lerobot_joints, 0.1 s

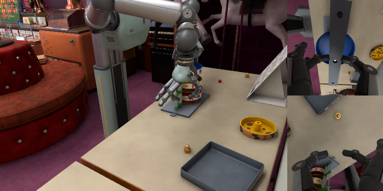R joints 117 40 -129 83 -72 22 -100, 593 -344 975, -2 -1 -100, -65 -76 2, 34, tips 0 -26 129, 23 102 129, 0 25 130, -23 102 129. L joints 123 6 -110 101 -67 29 4, 471 -32 1046, 0 -2 -100, 100 -1 0, 25, tips 0 23 128, 23 -79 145, 0 -20 130, -23 -78 145. Torso joints 729. Base. Camera 942 -1075 1385, -54 73 -43, 82 57 -6
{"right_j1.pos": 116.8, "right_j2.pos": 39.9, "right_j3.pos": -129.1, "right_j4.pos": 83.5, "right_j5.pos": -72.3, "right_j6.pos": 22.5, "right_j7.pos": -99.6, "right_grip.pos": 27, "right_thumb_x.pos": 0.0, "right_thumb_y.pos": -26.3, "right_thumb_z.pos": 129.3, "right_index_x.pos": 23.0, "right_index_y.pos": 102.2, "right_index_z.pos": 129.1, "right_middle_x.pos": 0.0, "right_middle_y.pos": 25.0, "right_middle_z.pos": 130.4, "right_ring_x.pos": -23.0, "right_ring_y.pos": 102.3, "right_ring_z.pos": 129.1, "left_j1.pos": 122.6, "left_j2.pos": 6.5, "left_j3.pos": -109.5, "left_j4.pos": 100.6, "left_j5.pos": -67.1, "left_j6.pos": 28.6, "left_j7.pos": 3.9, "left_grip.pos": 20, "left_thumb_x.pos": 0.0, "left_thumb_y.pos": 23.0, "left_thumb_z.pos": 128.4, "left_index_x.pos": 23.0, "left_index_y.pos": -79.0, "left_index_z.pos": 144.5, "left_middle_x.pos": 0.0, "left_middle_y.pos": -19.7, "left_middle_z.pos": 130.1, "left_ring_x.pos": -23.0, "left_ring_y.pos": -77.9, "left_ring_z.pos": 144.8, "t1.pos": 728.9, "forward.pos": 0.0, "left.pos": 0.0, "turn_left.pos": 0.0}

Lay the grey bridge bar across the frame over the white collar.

{"right_j1.pos": 116.9, "right_j2.pos": 39.9, "right_j3.pos": -129.1, "right_j4.pos": 83.5, "right_j5.pos": -72.3, "right_j6.pos": 22.5, "right_j7.pos": -99.6, "right_grip.pos": 27, "right_thumb_x.pos": 0.0, "right_thumb_y.pos": -26.2, "right_thumb_z.pos": 129.3, "right_index_x.pos": 23.0, "right_index_y.pos": 102.1, "right_index_z.pos": 129.3, "right_middle_x.pos": 0.0, "right_middle_y.pos": 25.1, "right_middle_z.pos": 130.7, "right_ring_x.pos": -23.0, "right_ring_y.pos": 102.4, "right_ring_z.pos": 129.0, "left_j1.pos": 122.2, "left_j2.pos": 6.5, "left_j3.pos": -109.7, "left_j4.pos": 100.7, "left_j5.pos": -66.9, "left_j6.pos": 28.2, "left_j7.pos": 3.9, "left_grip.pos": 8, "left_thumb_x.pos": 0.0, "left_thumb_y.pos": 5.7, "left_thumb_z.pos": 118.8, "left_index_x.pos": 23.0, "left_index_y.pos": -78.7, "left_index_z.pos": 144.6, "left_middle_x.pos": 0.0, "left_middle_y.pos": 7.7, "left_middle_z.pos": 112.3, "left_ring_x.pos": -23.0, "left_ring_y.pos": -78.0, "left_ring_z.pos": 144.7, "t1.pos": 728.9, "forward.pos": 0.1, "left.pos": 0.0, "turn_left.pos": 0.0}
